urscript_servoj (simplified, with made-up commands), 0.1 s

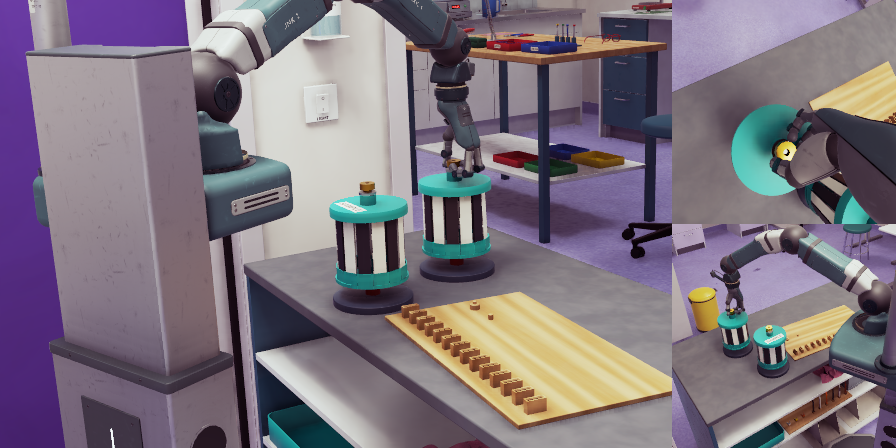R joints -1 57 65 58 99, 706 44 217, 9 60 -80, -11 -79 -60, 12, tips 19 44 121, 25 73 93, 3 69 101. Torso joints 767. Base. Camera -900 -1119 628, 71 65 -25, 66 -75 -6
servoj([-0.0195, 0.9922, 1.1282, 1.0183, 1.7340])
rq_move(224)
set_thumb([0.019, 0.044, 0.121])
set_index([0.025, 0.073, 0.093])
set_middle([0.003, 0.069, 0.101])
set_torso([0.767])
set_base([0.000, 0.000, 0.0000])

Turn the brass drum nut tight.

servoj([-0.0218, 0.9907, 1.1364, 1.0159, 1.8802])
rq_move(255)
set_thumb([0.023, 0.070, 0.106])
set_index([0.024, 0.068, 0.095])
set_middle([0.003, 0.068, 0.101])
set_base([0.000, 0.000, -0.0002])
